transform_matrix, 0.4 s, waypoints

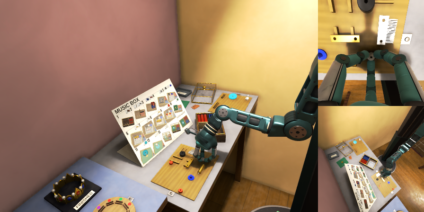R 409 -213 17, 9 -10 -99, -97 -23 -7, 12, tips 0 -14 153, 13 8 153, -12 7 152. Base. Camera 727 496 734, -17 -86 -48, -96 25 -10
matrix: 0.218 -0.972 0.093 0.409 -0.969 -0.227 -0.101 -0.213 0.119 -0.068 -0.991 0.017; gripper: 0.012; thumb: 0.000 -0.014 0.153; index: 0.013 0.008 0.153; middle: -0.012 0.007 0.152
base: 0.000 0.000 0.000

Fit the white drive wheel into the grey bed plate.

matrix: 0.204 -0.974 0.095 0.410 -0.972 -0.213 -0.099 -0.214 0.117 -0.072 -0.991 0.029; gripper: 0.000; thumb: 0.000 -0.008 0.149; index: 0.007 0.003 0.148; middle: -0.006 0.003 0.149
base: 0.000 0.000 -0.001
